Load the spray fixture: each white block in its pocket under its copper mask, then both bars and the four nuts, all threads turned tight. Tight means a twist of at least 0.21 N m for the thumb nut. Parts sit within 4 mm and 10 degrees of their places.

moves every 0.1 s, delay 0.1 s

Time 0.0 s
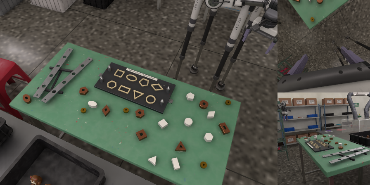C554 R636682447500600499430501572110e689665510

hold
B502498503
B508494511
B517487523
B527480535
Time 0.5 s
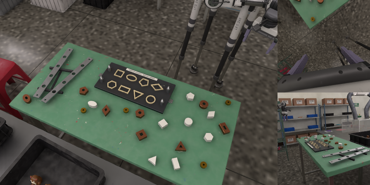C554 R637682447500600499428501570110e687665510

B536474545
B543469554
B548465561
B553463567
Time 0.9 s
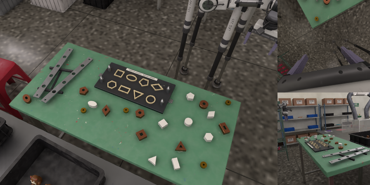C554 R638682443500600499419501559110e679665513

B556461571
B558460573
B557460573
B555462571
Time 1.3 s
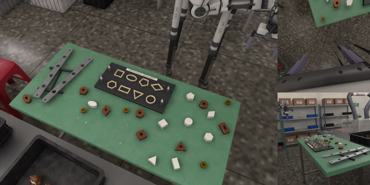C554 R640682437500600499409501541110e666665514

B552464566
B547468560
B540471552
B532476543
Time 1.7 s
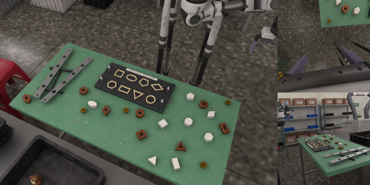C554 R643682433501600500403501525110e656665514

B524482532
B516489520
hold
hold
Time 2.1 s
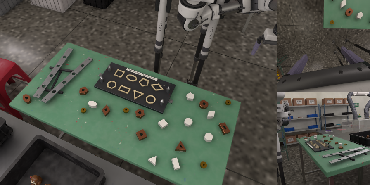C554 R645682432501600500402501518110e652665513

hold
hold
hold
hold
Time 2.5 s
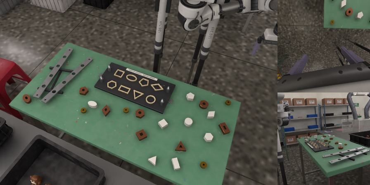C554 R645682432501600500402501518110e652665513

hold
R491508493500501500460e498490501
R481517485500502500460e496479501
R470526478500502500460e494469496
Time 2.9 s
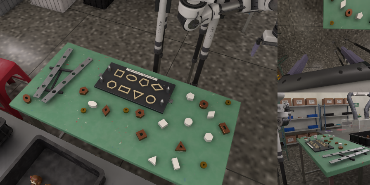C554 R642685429501600500402501520110e651661513

R464531474500502500500e496474487
R461535471500503500460e501490476
R460536470499503501460e504504467
R460536469499503501472e505509463
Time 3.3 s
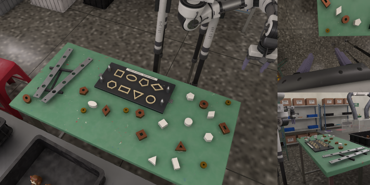C554 R628697420501600500403501523064e650654508

R461535470499503500500
R461536470500504500500
R461537471500503500500
R462538471500503500500e497513455
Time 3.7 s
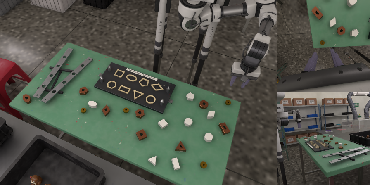C554 R610714406501600500404501528043e651660487

R463538472499503500500e496521456
R465540474499503501500
R467541476500503501500
R474539481500503500500
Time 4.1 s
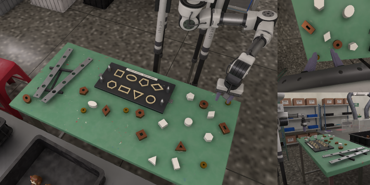C554 R598728397500600500405500531043e650666473

R481534486
R490527492
R496520497
R499511499
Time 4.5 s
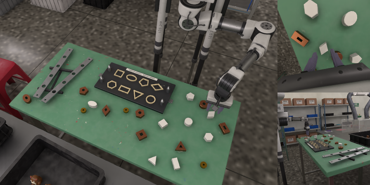C554 R591742391500600500406500533043e647676462

hold
hold
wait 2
R501506501e501500502
R501514501500501500500e500503500
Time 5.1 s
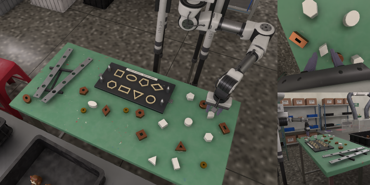C554 R591744391500600500406501533043e647676462

R501517501
R500515500
R500510500
hold
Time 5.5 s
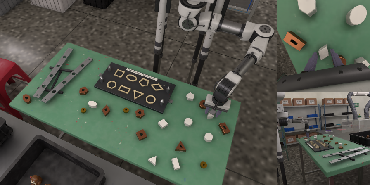C554 R591750392500600500406500534043e647679462

hold
R500499500500500500460
R500499500500500500460
R500500500500500500460
hold
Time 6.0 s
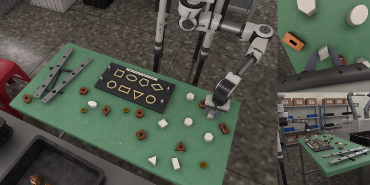C554 R591749392500600500406501534032e647679462

R500500500500500500468
hold
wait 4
R499487501500502500500
R497472502500506500500
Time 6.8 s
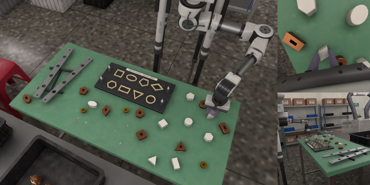C554 R591749392500600500406500534029e647678462

R488460508500512500500e499478500
R478456515500516500500e498476499
R466461521500519500500e496478495
R459470526500520500500e494484491
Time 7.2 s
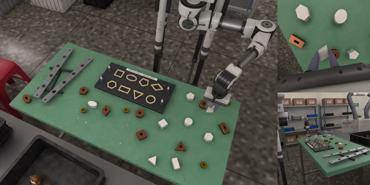C554 R585733396501600499413501550029e646669462

R453480530501520500500e492489485
R451487532501520500500e491494481
R450493532501520501500e487496476
R450496532500520501500e484495473
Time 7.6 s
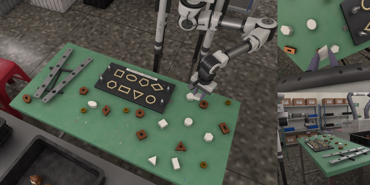C554 R566726408501600499431501572029e642666454

R450499532500519500500
R450502532500519500500
R450505532501520500500
R450509531501520501500e463502458
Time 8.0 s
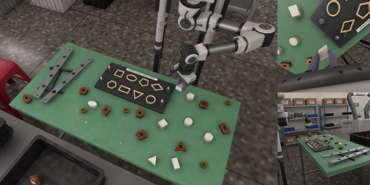C554 R545726421501600499453501588029e632665440

R452514530500519501500e460502459
R457520528500518501500
R467525521500515500500
R478529514500511500500
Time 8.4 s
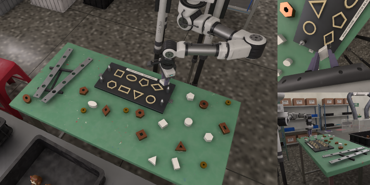C554 R527732433500600499478501598029e615667424

R489526507500506501500
R496520503500503501500
R500510500
hold
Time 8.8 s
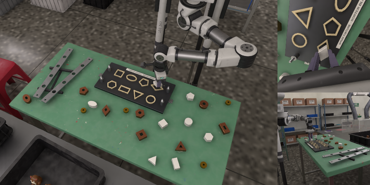C554 R523742436500600499486501599029e612672421

hold
hold
R500501500
R499503500500499500500
R498505499
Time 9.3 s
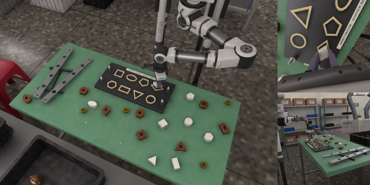C554 R523743436500600499486501599029e611673421

R498506499500499500500
R499506500
R500506501
R500506500
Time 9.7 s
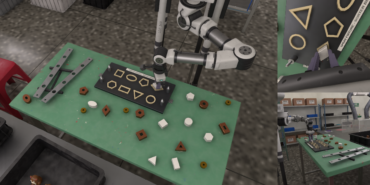C554 R522745436500600499485501599029e611674421

R500506500e497498499
Re499498500
hold
R500500500
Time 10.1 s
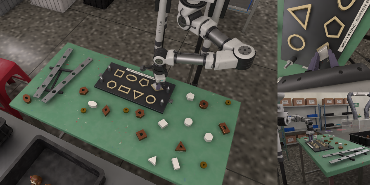C554 R522746436500600499485501599029e611674421

hold
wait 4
R500500500500500500511
hold
hold
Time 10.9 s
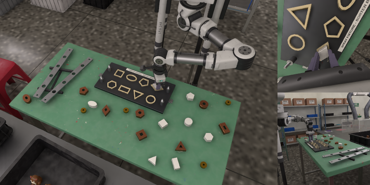C554 R522746436500600499485501599029e611674421

hold
hold
hold
R501487500500500500515
R504474499500501500500
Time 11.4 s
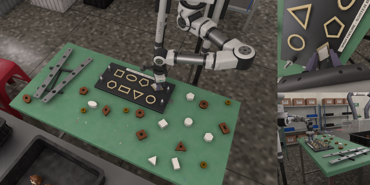C554 R522746436500600499485501599046e611673421

R518466495500503500500
R533468489500505500500
R546476484500507500500
R552486482500507500500e550497550
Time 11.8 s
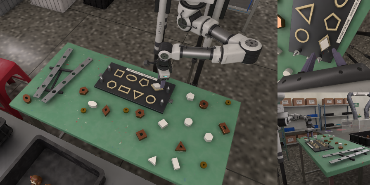C554 R531733433500600499490501599055e625668432

R555496482500507499500e548503553
R556501483500507499500e541506554
R554508484500507500500e534510553
R549514485500506500500e527511547
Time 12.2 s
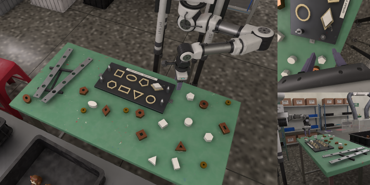C554 R553731425500600500500500600055e642670454

R538521488500505500500
R525526492500504499500
R512525496
R504519498
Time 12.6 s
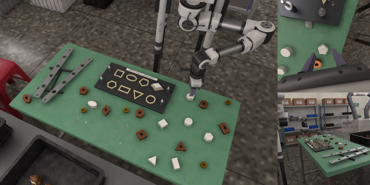C554 R567739421500600500506500600055e647675463

R501510500
R500504500
hold
hold
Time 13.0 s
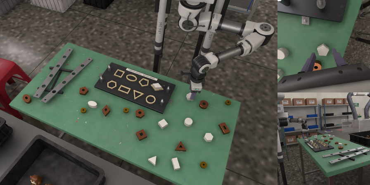C554 R568744421501600500507500600055e647678463

R500506500
R500513500500501500500
R499516500
R499514500
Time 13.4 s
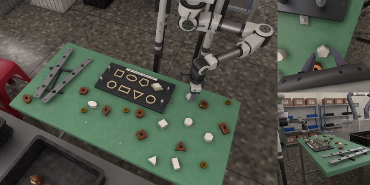C554 R568748421501600500507500600055e647680463

R500508500
hold
hold
R500500500500500500460
R500500500500500500460
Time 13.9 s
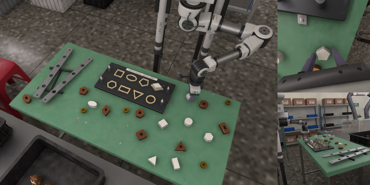C554 R568750421501600500507500600055e647681463

R500500500500500500460
R500500500500500500460
R500500500500500500490
R500500500500500500490
R500500500500500500490
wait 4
R499487501500499500500
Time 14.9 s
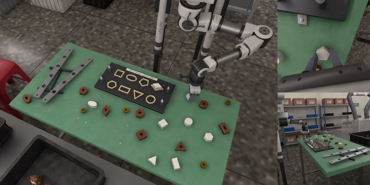C554 R568750421501600500507500600039e647681463

R496473502500498500500
R486462505500497500500e495477490
R475460509500496500500
R462465512500495500500
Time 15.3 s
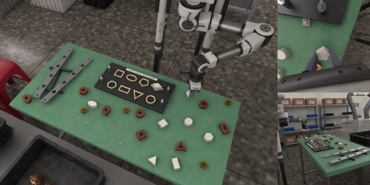C554 R566741422500600499505501600039e647676462

R453474514500494500500
R447484515501494500500e464486447
R445491516501495501500e457487447
R445496518500495501500e453489449
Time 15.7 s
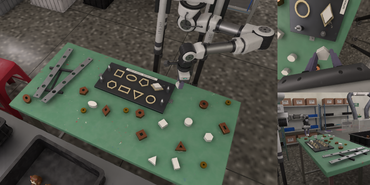C554 R548730427501600499497501600039e636669445

R446500522500495501500e448492452
R447503524500494500500e444494454
R448506524500494500500e440494459
R450511521500495500500e437497465
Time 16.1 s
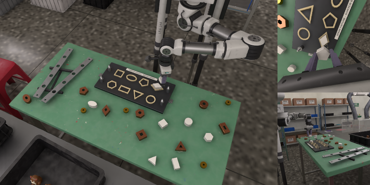C554 R526729436501600499490501599039e615665425

R453516518500495501500
R463522514501496501500
R475525510501497501500
R488524505
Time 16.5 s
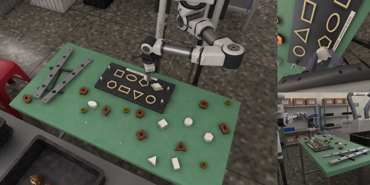C554 R506737444500600500483500598039e589667412

R496519502
R499510500
R500503500
hold
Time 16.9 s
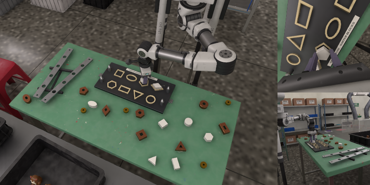C554 R504743445500600500482500598039e587670411

hold
R500501500
R500503500
R500505500
R500506499499499500500
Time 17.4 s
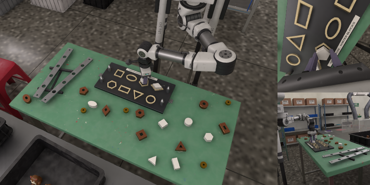C554 R504744445500600500482500598039e587671411

R500506499
R500506500500500500500e497499500
R500505500
hold
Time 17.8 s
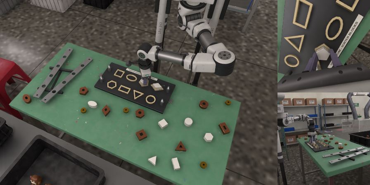C554 R504746445500600500482500598039e586671411

hold
R500500500
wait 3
R500500500500500500511
hold
hold
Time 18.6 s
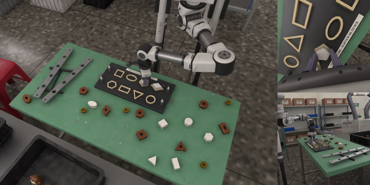C554 R504746445500600500482500598039e586671411

hold
hold
hold
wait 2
R500488498
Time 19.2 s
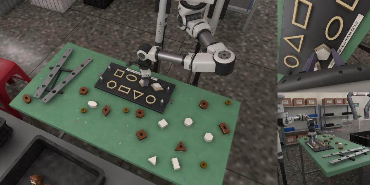C554 R504746445500600500482500598050e586671411

R500476493
R502472476500499500500
R504476459500498500500e521489508
R505483446500497500500e521493508
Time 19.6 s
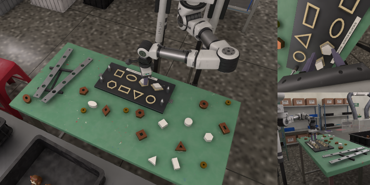C554 R504737436500600499480500598050e591667413

R505489442500497500500e516495507
R505495441
R505497441500498500500
R505499441499497500500
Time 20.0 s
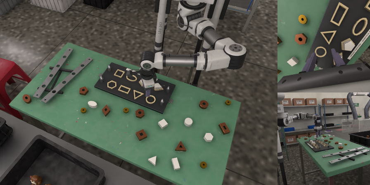C554 R506733412500600500477500597050e597667415

R505500441499497500500e498502499
R505501441499498500500e493502497
R505501440499498500500e491503496
R505501440500497500500e488504495
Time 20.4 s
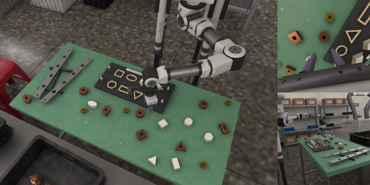C554 R508733388500600500474500596050e595668414

R505501441500497500500
R505501441499497500500
R505502441
R504503440499498499500e473505493
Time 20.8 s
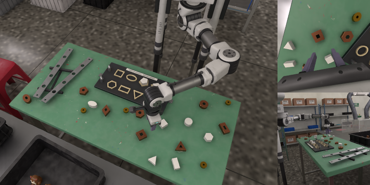C554 R511733364500600500470500595050e588672411

R504504441499497499500e467505492
R504506443499497500500e462507491
R504509445499498500500e458510493
R503513453499498500500
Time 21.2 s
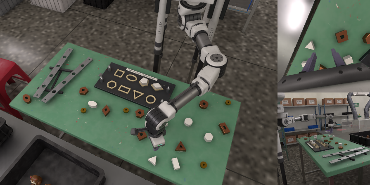C554 R512735341500600500467500594050e573674408

R502516464
R501518479
R500516491
R499511498
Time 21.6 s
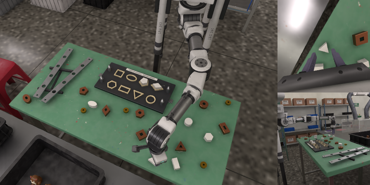C554 R513741331500600500466500594050e562680407

hold
hold
hold
hold
